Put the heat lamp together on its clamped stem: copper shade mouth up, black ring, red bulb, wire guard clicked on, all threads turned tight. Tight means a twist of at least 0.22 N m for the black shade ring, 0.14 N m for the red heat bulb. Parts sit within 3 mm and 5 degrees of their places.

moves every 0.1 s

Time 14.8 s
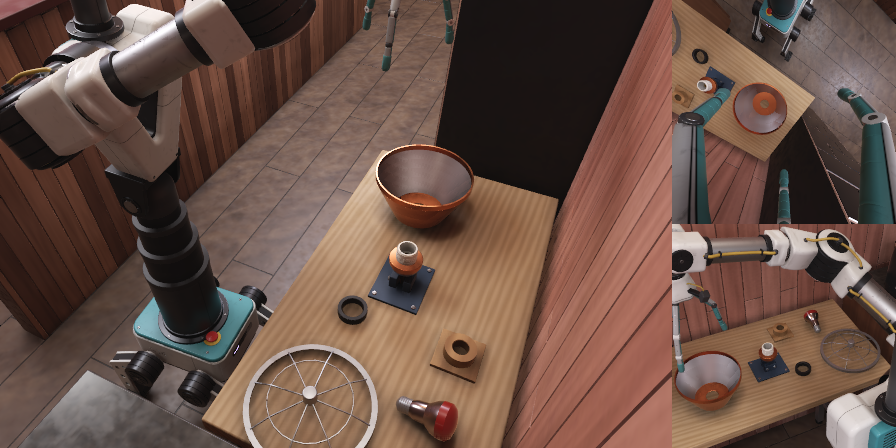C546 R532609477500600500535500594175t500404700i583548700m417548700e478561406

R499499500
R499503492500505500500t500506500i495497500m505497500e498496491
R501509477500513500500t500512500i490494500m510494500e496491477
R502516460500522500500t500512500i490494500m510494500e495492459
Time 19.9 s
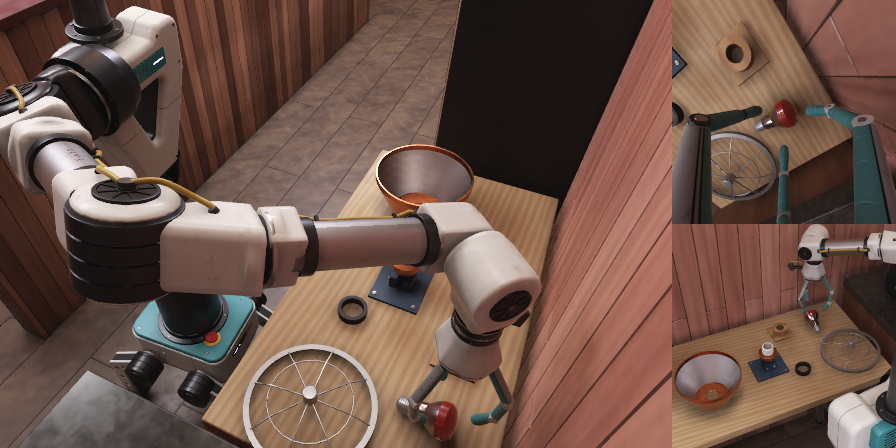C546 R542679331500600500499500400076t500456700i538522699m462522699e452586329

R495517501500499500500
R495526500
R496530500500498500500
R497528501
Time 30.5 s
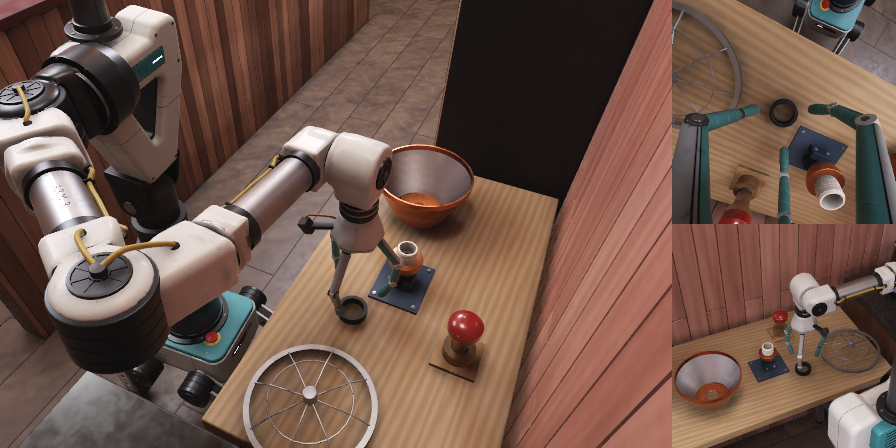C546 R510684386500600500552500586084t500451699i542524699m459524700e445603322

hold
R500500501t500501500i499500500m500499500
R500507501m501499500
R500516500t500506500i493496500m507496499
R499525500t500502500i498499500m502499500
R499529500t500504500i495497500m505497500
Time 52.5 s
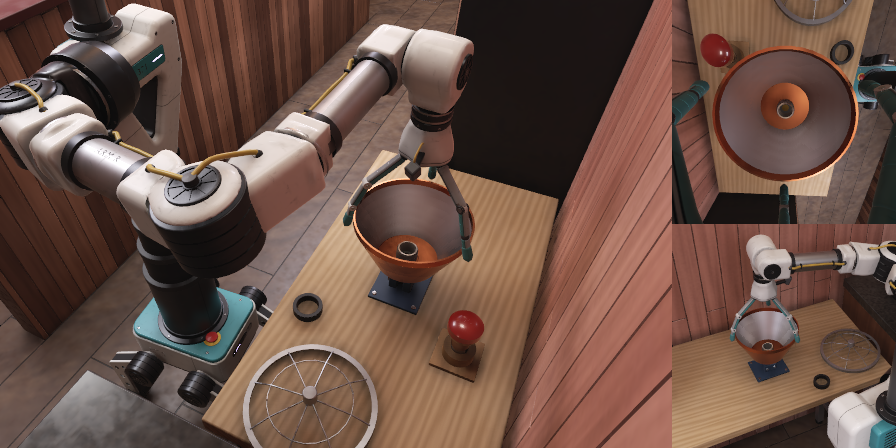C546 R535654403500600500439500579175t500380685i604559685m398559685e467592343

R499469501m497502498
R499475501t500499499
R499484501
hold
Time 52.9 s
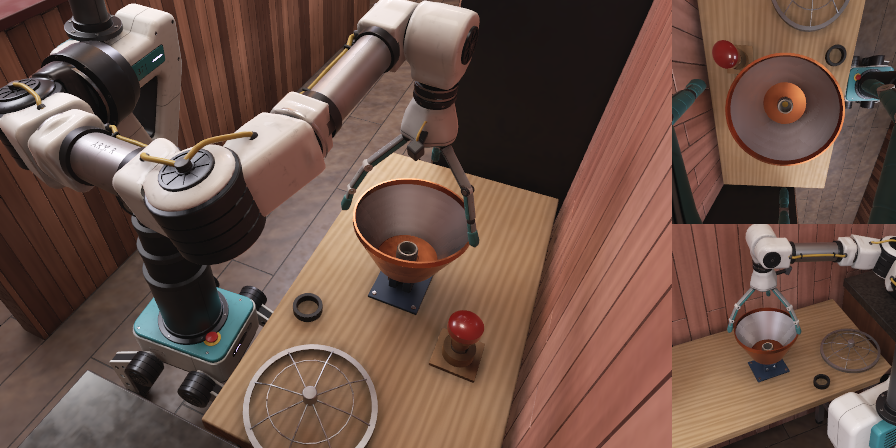C546 R535645403500600500439500579175t500378684i605561684m395561683e467588344

hold
hold
R489493498500496500500t500501500m501500500
R477488494500493500500t500507504i495497503m506497504e485493484
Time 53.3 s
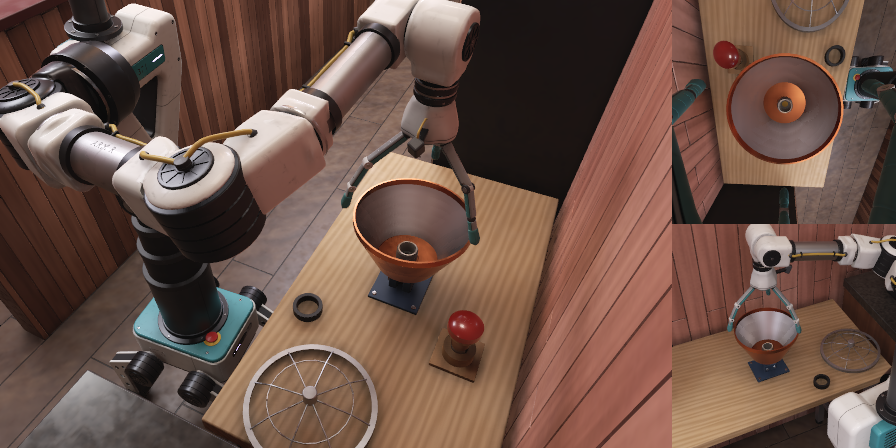C546 R535645403500600500438500579175t500378684i605561684m395561683e467588343

R461483488500488500500t500513508i490494507m510494508
R448482484500485500500t500512507i491495507m510494508
R440483481500483500500t500509506i491495507m510494508
R436484480500482500500t500510507i490494508m511494508
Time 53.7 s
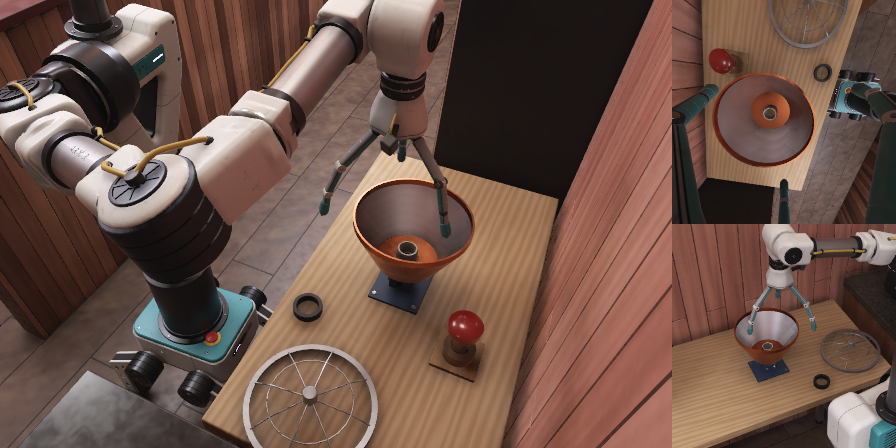C546 R521640398501600500427500569175t500392692i595555691m406554692e458586334

R435486479500481501500t500511507i490494508m510494507
R434489479500481501500t500512505i490494506m510494505e451492466
R435499480500480501500t500513502i489494503m510494502e446490467
R439511482500480501500t500510501i489494501m509495501
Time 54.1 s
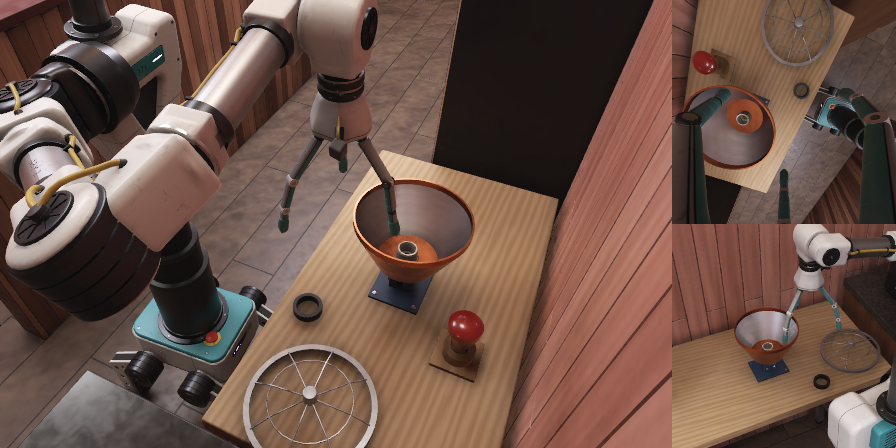C546 R500636391501600500415501552174t500407699i582547699m420547699e442584323

R450531486500481501500t500512500i490495500m510494500
R464548490500484501500t500512500i490494500m510494500
R480560495500487501500t500511500i490494500m510494500
R491565499500490501500t500512500i490494500m510494500e490536490
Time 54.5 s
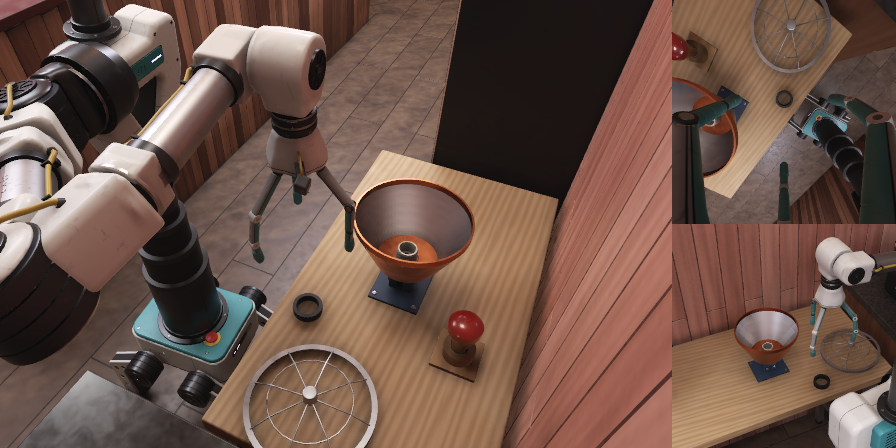C546 R487649387501600500406501535143t500423700i568539699m433539700e432590316

R498567502500492501500t500512500i490494500m510494500e496536494
R500567503499493500500t500511500i489494500m510494500e498535496
R501562503500494500500t500512500i489494500m510494500
R501555503500495499500t500512500i489494500m510494500
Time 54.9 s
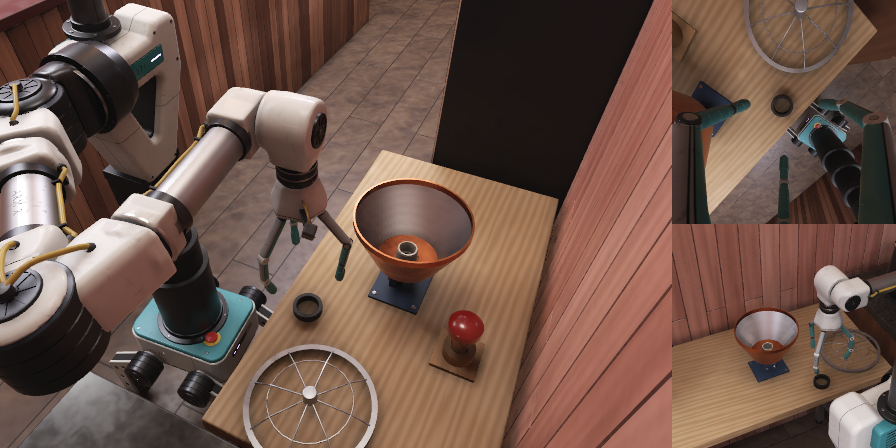C546 R487670387499600500404499527113t500438700i555532699m445531700e432601315

R501544502500496499500t500512500i490494500m510494500
R501534502500497499500t500512500i490494500m510494500
R500521502t500501500i497498500m503498500
R500511502t500506500i492495500m508496500
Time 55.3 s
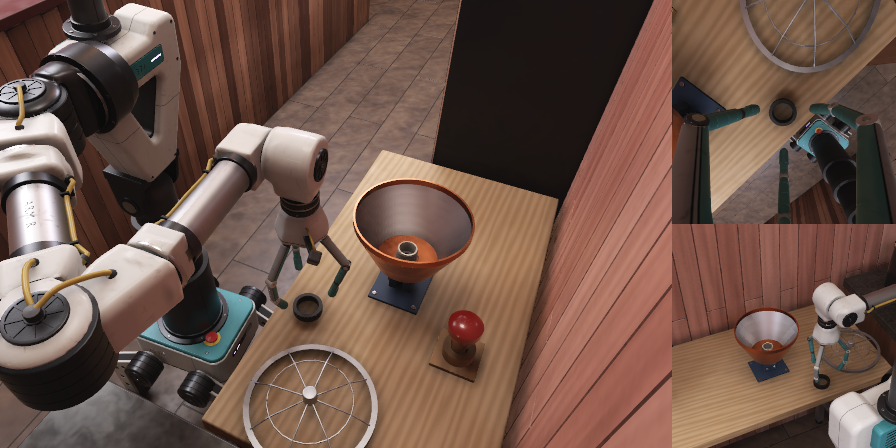C546 R487683387500600500403500523086t500452700i543525699m457525700e432609315

Rt500502500i498499500m502499500
Rt500505500i496497500m504498500
Rt500506499i492495499m508495499
Rt500514498i482490497m518490497
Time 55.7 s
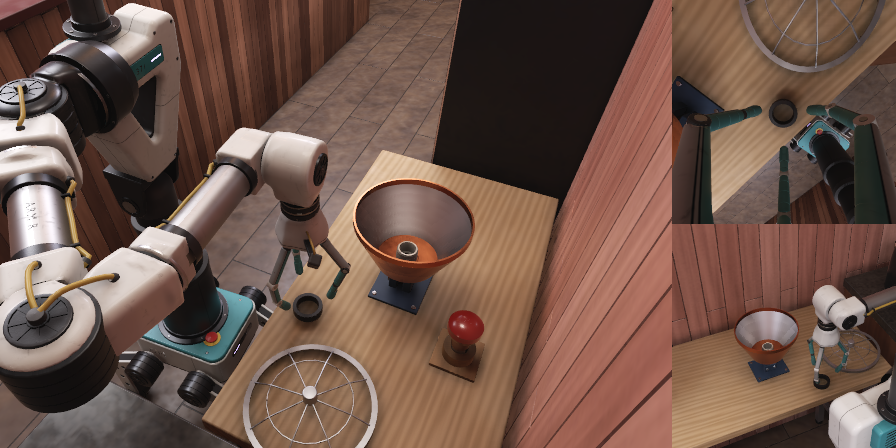C546 R487684387500600500403500523076t500456699i538522699m462522699e432609315

R500500501t500499500i500501500m499500500
R500507501t500495501i507504501m494504501
R501516501
R501525501
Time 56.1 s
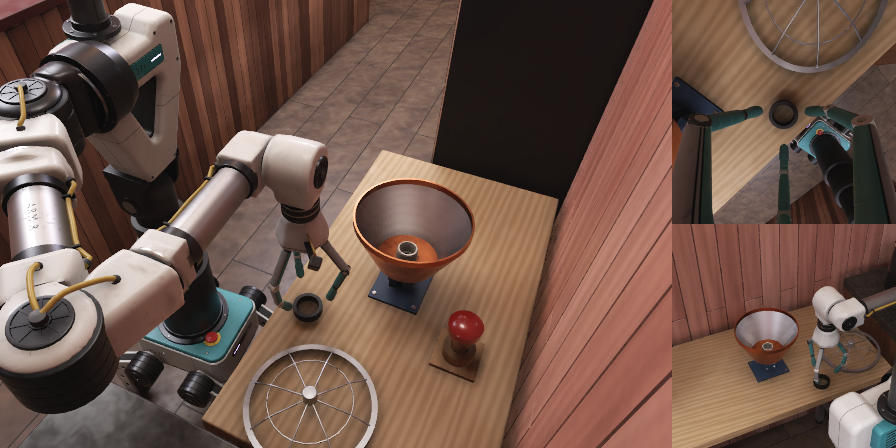C546 R488686387500600500403500523075t500456700i538522699m463522699e432610315

R501529502
R500527502m499500500
R500522502
R499513501
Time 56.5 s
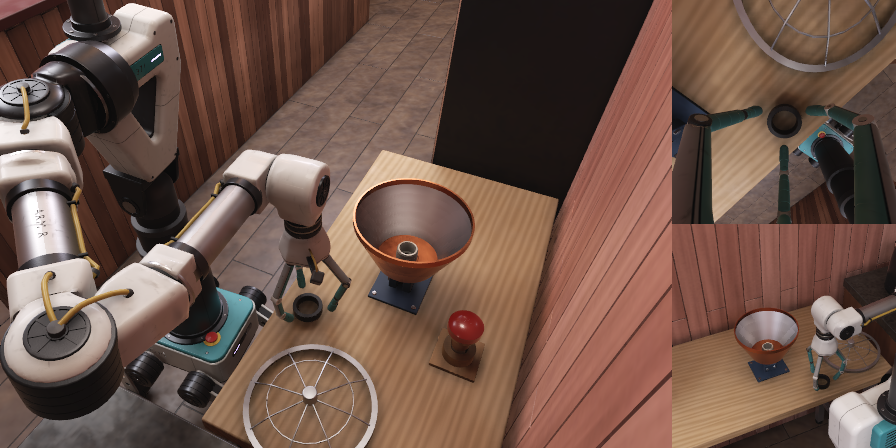C546 R488695387500600500403500523076t500456700i539522699m462522699e432615315

R499507501
hold
hold
hold
Rt500503500i498499500m502499500
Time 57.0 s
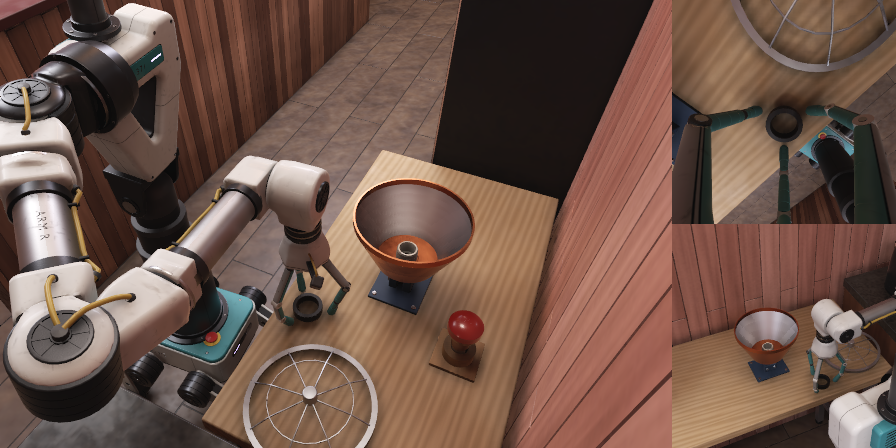C546 R488697387500600500403500523076t500456700i539522699m462522699e432617315

Rt500509500i493496500m507496500
Rt500512500i490494500m510494500
Rt500512500i490494500m510494500
Rt500505500i490494500m509495500
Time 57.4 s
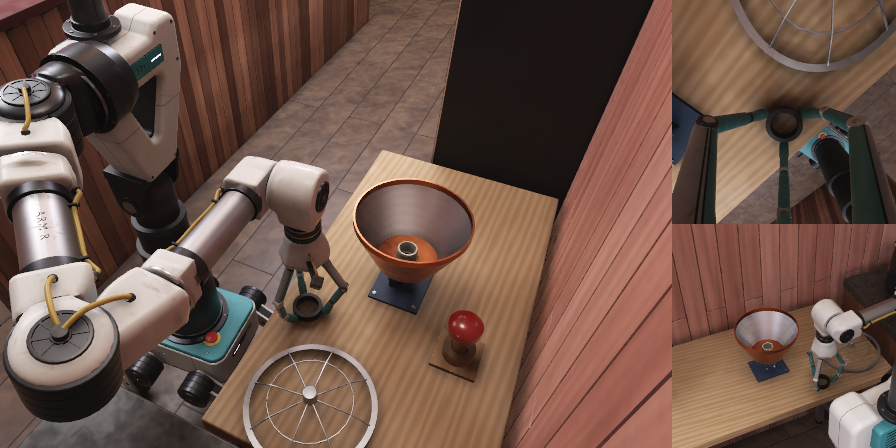C546 R488697387500600500403500523054t500468700i530517699m471517700e432617315

Rt500501500i500500501m501500500
Rt500511497i488493497m513493497
Rt500522494i475486492m525485492
R499497501500499500500t500529490i464480486m536479486
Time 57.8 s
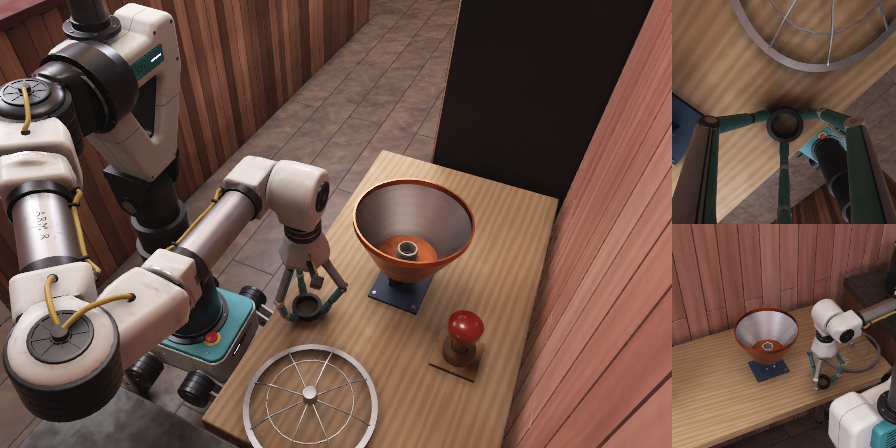C546 R488697387500600500403500523050t500470699i528516700m472517700e432617315

R498484501500497500500t500528491
R497469501499495500500t500526492m535478486e498482497
R496451501499493500500i466478487e498471496
R495439501500491500500e497465497
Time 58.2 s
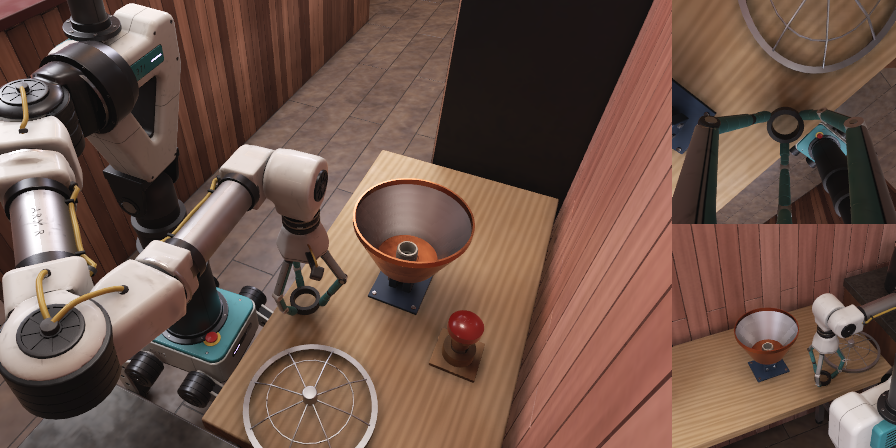C546 R487689387500600500402500519049t500472698i527517699m473517700e432612315

R494430501500489500500e495463497
R494427502500488501500e495460498
R496425503500487501500
R501426504500486501500i465480486m535477486
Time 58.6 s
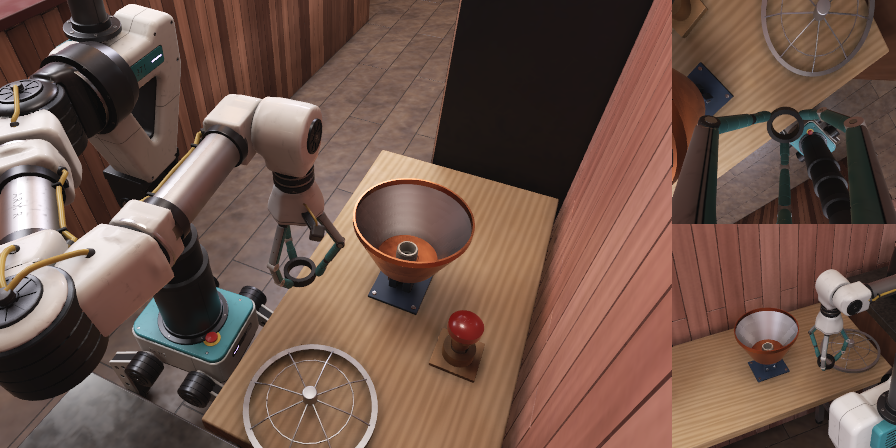C546 R486667387501600500400501507049t500472698i527516699m473517699e431600314

R514431508500482501500
R528438512500478501500
R544452517500475500500
R556466521500474500500e544485529
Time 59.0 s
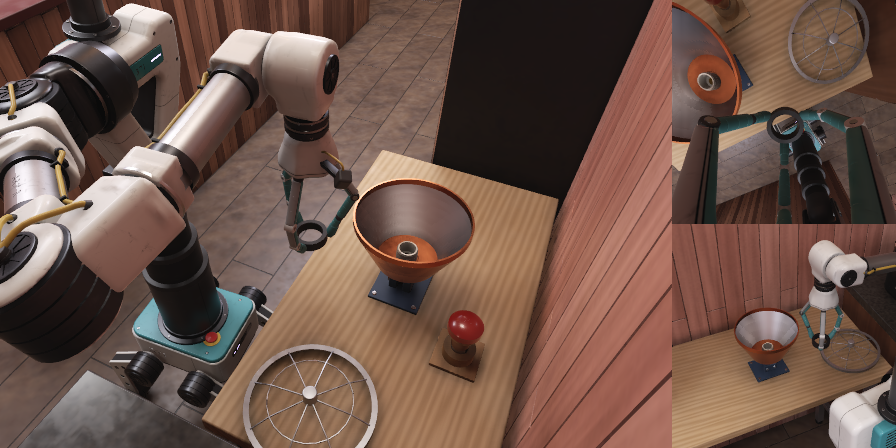C546 R493647390500600500401500485049t500472698i527517699m472517699e438590319

R563481523499473500500
R568491524499474500500
R569501523500474499500
R567511523500474499500
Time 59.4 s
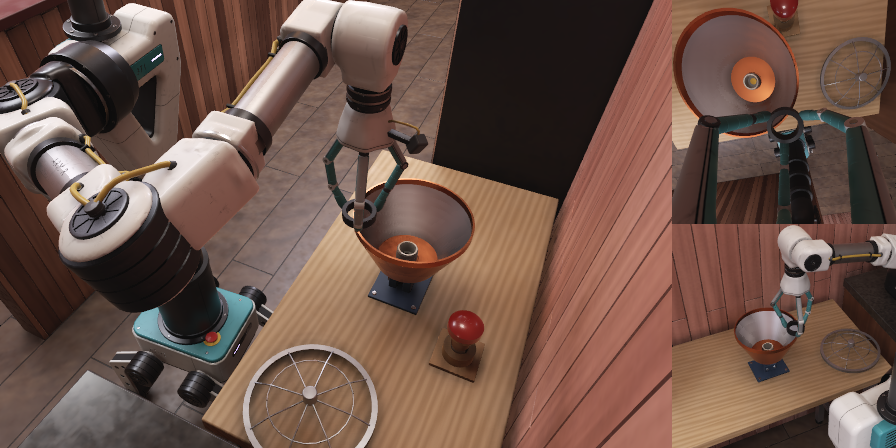C546 R514643397499600500410499457049t500472698i527517699m472517699e454589331

R560525520500475499500
R551538517500476499500e530521528
R536547512500481499500
R522550508500486498500
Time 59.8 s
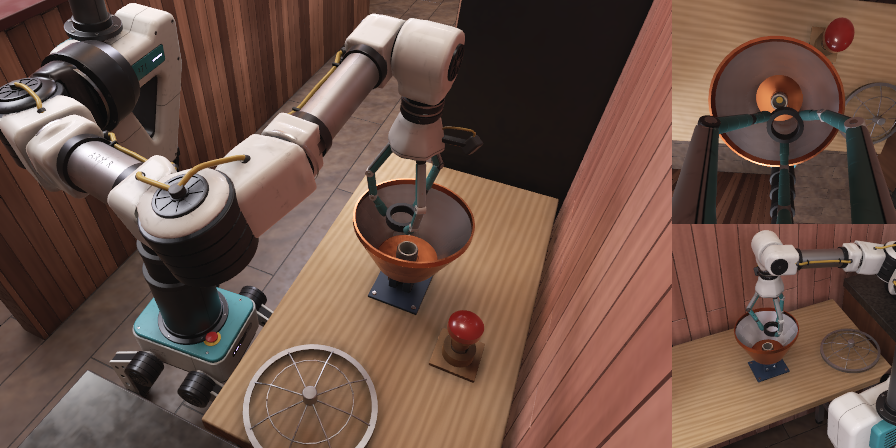C546 R532653402498600500424499435049t500472698i527517699m472517699e466594341

R509545504500491498500
R503536502500494498500t500524493i466479486
R500524501
R499514501
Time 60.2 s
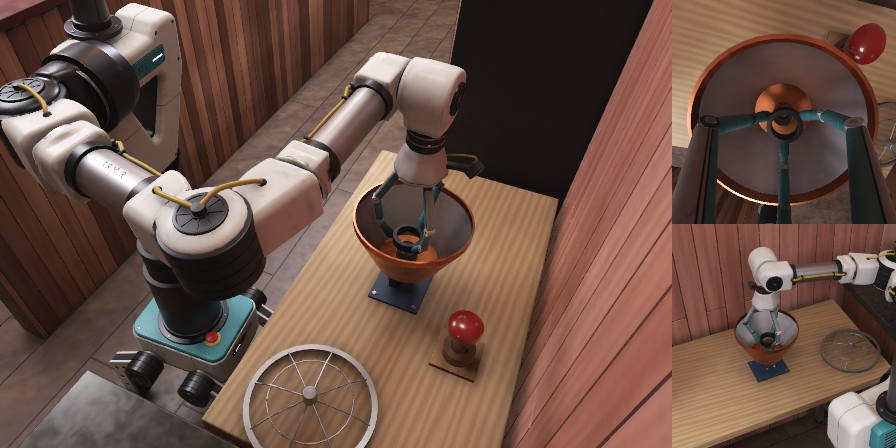C546 R534666403500600500430500429049t500471698i526516699m472516699e467602341

R499508502
R499505502
hold
hold
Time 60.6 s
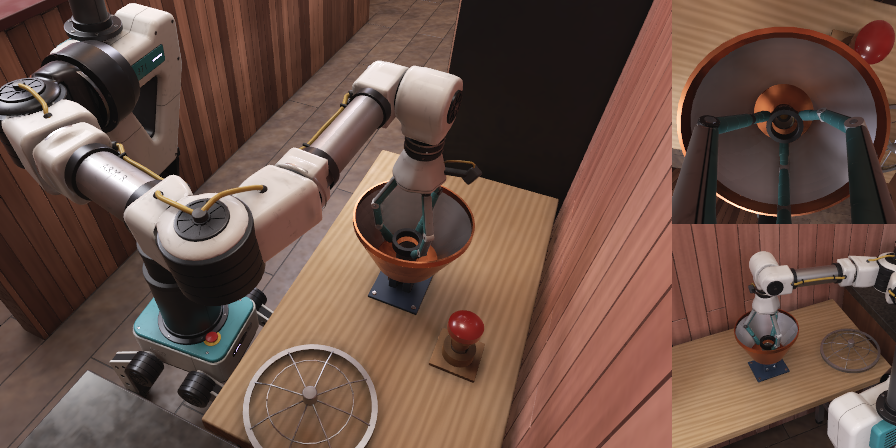C546 R534668403500600500430500428049t500471698i526516699m472516699e467603341

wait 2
R500500501
R502502501
R503504501i467479487m536478485
R502505502
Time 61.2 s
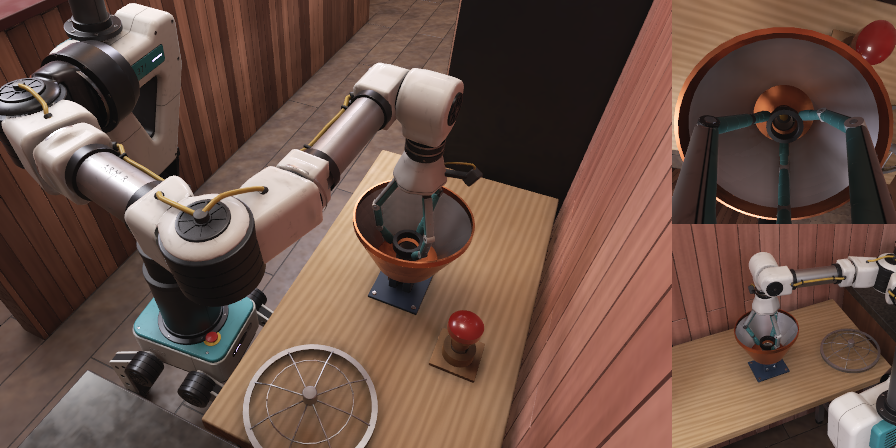C546 R535669403500600500430500428049t500471698i527516699m472516699e467603341

R501505502
R500506502
R500506501
R500506501
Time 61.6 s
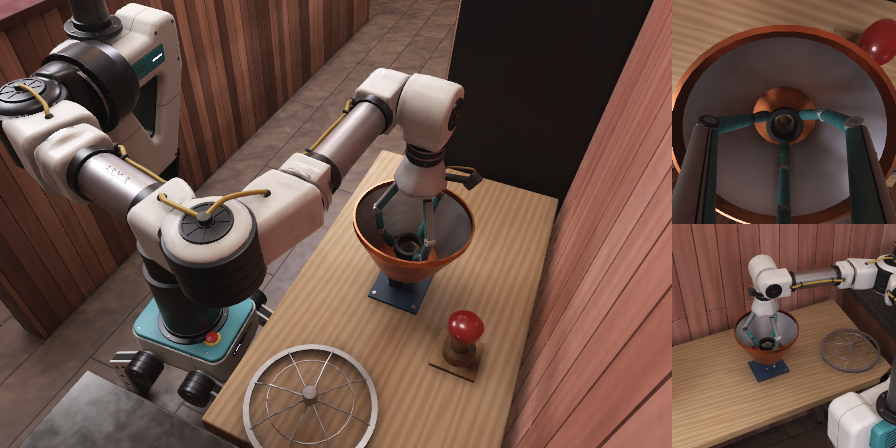C546 R535671403500600500430500428049t500471698i527516699m472516699e467605341

R500506501
R500508501
R500507501
R500507501
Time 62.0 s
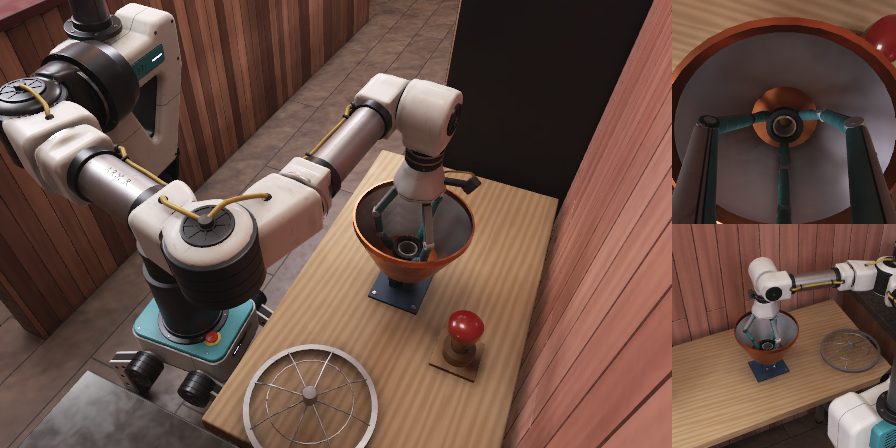C546 R535673403500600500430500428049t500471698i527516699m472516699e467606341

R500507501
R500507501
R500499501
hold
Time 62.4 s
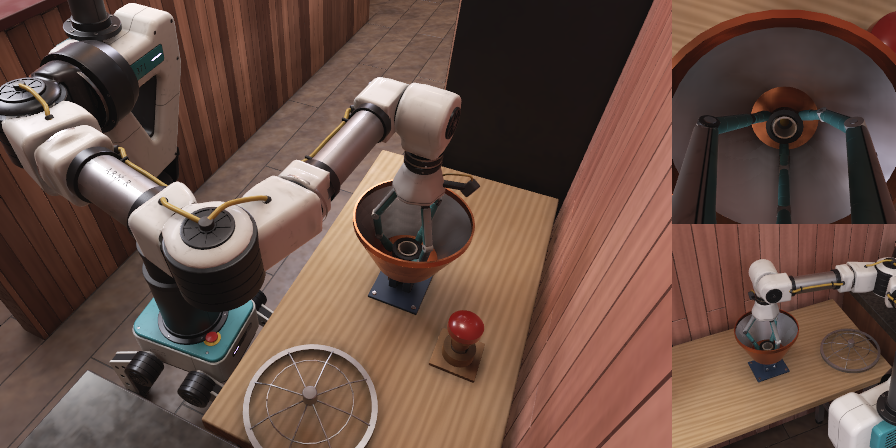C546 R535675403500600500430500428049t500471698i526516699m472516699e467607341

hold
hold
hold
hold
R500499500500521500500
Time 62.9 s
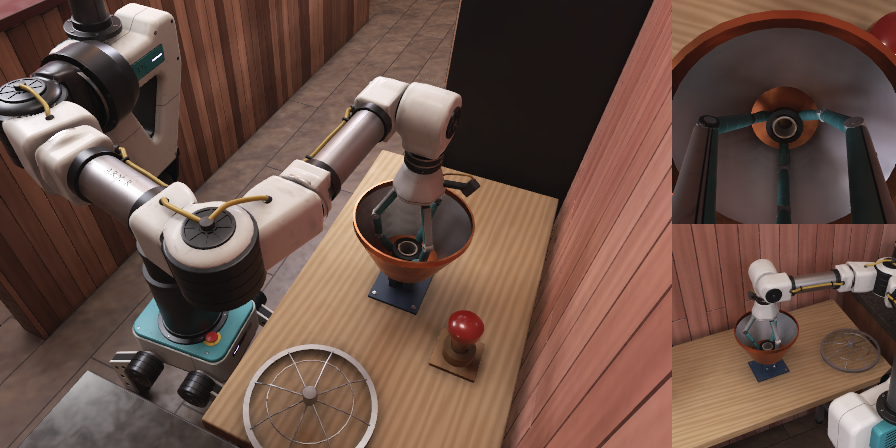C546 R535675403500600500430500429049t500471698i526516699m472516699e467607341

R500499500500543500500
R501499500500561500500
R501499501500568499500e499500499
R500499501499570499500
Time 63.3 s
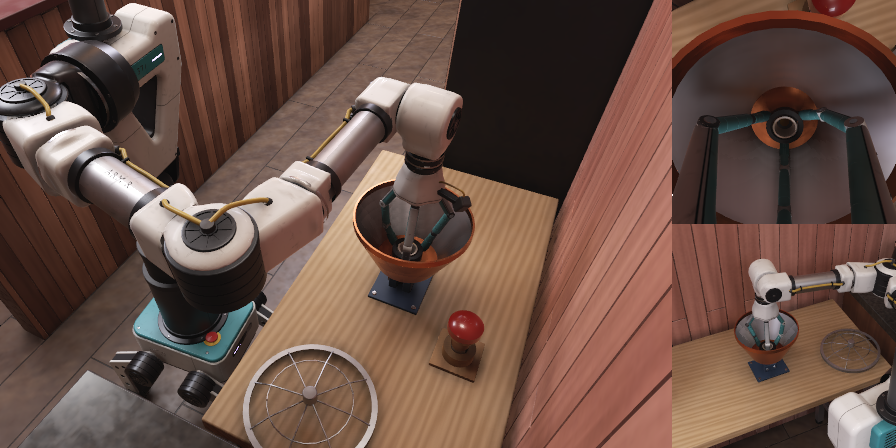C546 R535675403500600500401500483049t500471698i527516699m473517699e467607341

R500499501499571500500t499524494m535478486
R500499501500572500500
R501499501500572500500i466480487e499501499
R501499501500572499500
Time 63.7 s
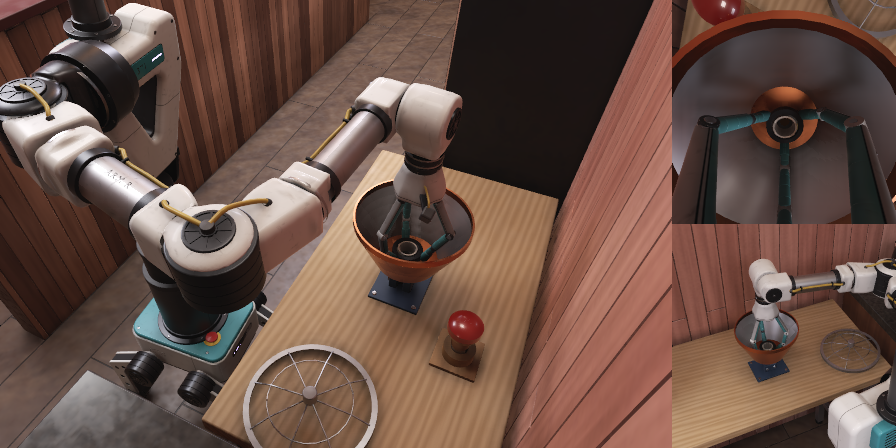C546 R535675403500600500418499557049t500471698i527515699m473517699e467608341

R501500502500571500500m535477486
R501500502500571500500i464481486m534477486
R501500502500571500500e500500500
R501499502499572500500
